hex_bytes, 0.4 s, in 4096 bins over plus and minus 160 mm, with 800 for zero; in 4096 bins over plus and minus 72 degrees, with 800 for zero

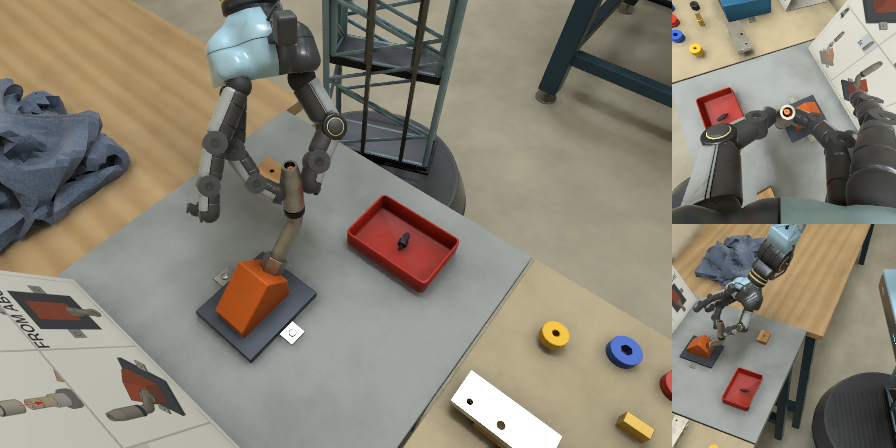R -45 395 351, 21 72 -66, -92 -7 -38, 16, tips 0 -21 174, 30 94 176, 0 19 177, -30 102 174. Camera 564, 1 80 59, 100 -1 0

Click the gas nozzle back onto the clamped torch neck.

7E9801821800800800FD9800800800800800800800800800800800800
